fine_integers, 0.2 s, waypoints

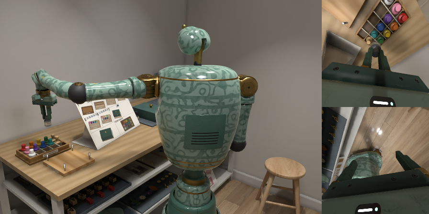R 350 -216 691, 0 0 -100, 0 -100 0, 110. L 180 751 1025, 5 -1 -100, 27 96 0, 17. Base. Camera -1280 317 1573, 94 -10 -32, -10 -99 2
35047,-21556,69080,31403,0,-48,11000,18036,75050,102507,4248,30652,-129,1737,0,0,0

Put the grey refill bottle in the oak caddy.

35079,-21570,69084,31406,-4,-53,11000,13193,76308,101298,4156,30934,61,37,-3,2,1
